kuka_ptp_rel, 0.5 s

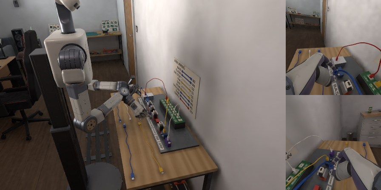R joints -2 3 -43 102 -55 -94 142, 454 -113 143, 71 0 -71, 0 -100 0, 4, tips 14 33 125, 16 60 126, 7 45 63, -10 43 56, -22 42 51. L joints -6 13 -34 109 -48 -88 139, 458 209 143, 71 0 -71, 0 -100 0, 4, tips 8 -32 124, 17 -58 125, 6 -45 62, -10 -43 56, -22 -42 51. Torso joints 886. Base. Camera 216 -1101 850, 17 86 -48, 98 -22 -4

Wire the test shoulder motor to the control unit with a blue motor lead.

R: PTP_REL {A1 0.14, A2 -0.29, A3 -0.19, A4 -0.29, A5 -0.25, A6 -0.18, A7 -0.01}
R: GRIP(0.0)
L: PTP_REL {A1 -0.09, A2 0.26, A3 0.28, A4 0.10, A5 0.37, A6 0.25, A7 0.03}
L: GRIP(0.0)
SET_base({forward 0.0, left -2.2, turn_left 0.00})
